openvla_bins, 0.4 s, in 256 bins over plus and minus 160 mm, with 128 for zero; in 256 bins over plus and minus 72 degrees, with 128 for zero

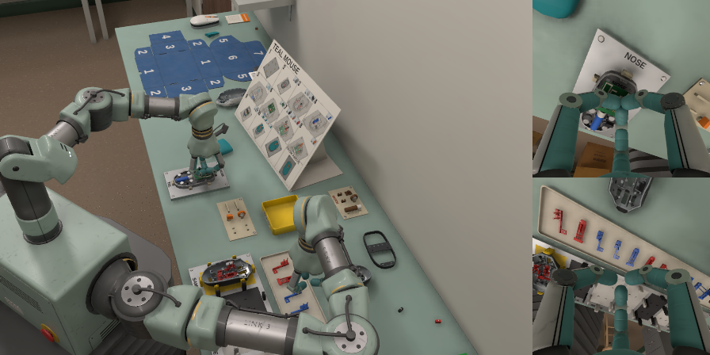R 95 244 1242, -1 71 70, 27 68 -68, 13, tips 0 -14 132, 12 7 132, -13 7 133. L -184 -16 1638, -2 73 69, 98 14 -12, 2, tips 0 9 132, 8 -5 132, -8 -4 133. Base. Camera 1175, 1 -71 -70

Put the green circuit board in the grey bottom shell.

128 128 128 128 128 128 23 128 128 128 128 128 128 128 128 128 128 131 131 128 128 128 0 128 128 128 128 129 128 128 128 128 128 128 128
